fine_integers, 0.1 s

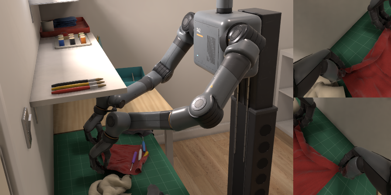R 601 -150 830, -18 -3 -98, 97 13 -18, 0, tips 17 46 121, 25 58 124, 6 53 123, -13 52 121. L 609 65 827, -15 3 -99, -97 21 16, 0, tips 16 -44 121, 24 -58 124, 6 -57 123, -13 -53 121. Base. Camera 731 1206 1581, -25 -89 -38, -95 29 -6
60094,-15010,82961,-19879,-22762,2145,0,1705,4583,12081,2452,5832,12449,560,5337,12281,-1304,5232,12104,60918,6508,82734,19066,-23584,-1795,0,1646,-4437,12089,2445,-5756,12441,560,-5718,12343,-1313,-5323,12068,0,0,0

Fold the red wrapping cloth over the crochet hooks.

60609,-15159,81757,-19649,-22507,2611,0,1902,5641,11662,2351,4722,12047,560,5194,12206,-1315,5251,12105,61507,6499,81427,18885,-23361,-2224,0,1893,-5428,11648,2347,-4678,12037,560,-5456,12210,-1321,-5316,12070,3,0,-4
